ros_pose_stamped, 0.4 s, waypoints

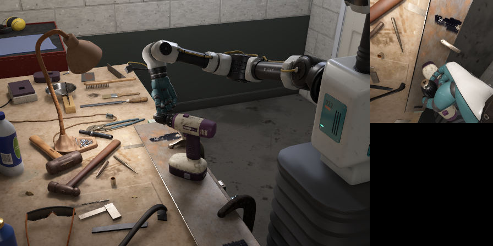R 389 -465 1117, 23 85 -47, -39 -37 -84, 29, tips 14 16 124, 15 77 125, 7 44 65, -10 41 57, -22 41 51. Camera 765 757 1800, -31 -82 -48, -94 35 1
pose: {position: {x: 0.3893, y: -0.4649, z: 1.1173}, orientation: {x: -0.827, y: 0.232, z: 0.007, w: 0.513}}
gripper: {position: 0.0292}
thumb: {thumb_x: 0.0143, thumb_y: 0.0163, thumb_z: 0.1242}
index: {index_x: 0.0154, index_y: 0.0770, index_z: 0.1252}
middle: {middle_x: 0.0065, middle_y: 0.0439, middle_z: 0.0646}
ring: {ring_x: -0.0097, ring_y: 0.0411, ring_z: 0.0570}
little: {little_x: -0.0219, little_y: 0.0413, little_z: 0.0514}

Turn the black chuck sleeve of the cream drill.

pose: {position: {x: 0.3880, y: -0.4662, z: 1.1148}, orientation: {x: -0.702, y: 0.122, z: -0.110, w: 0.693}}
gripper: {position: 0.0312}
thumb: {thumb_x: 0.0153, thumb_y: 0.0144, thumb_z: 0.1242}
index: {index_x: 0.0155, index_y: 0.0788, index_z: 0.1251}
middle: {middle_x: 0.0065, middle_y: 0.0437, middle_z: 0.0736}
ring: {ring_x: -0.0097, ring_y: 0.0405, ring_z: 0.0629}
little: {little_x: -0.0206, little_y: 0.0381, little_z: 0.0579}
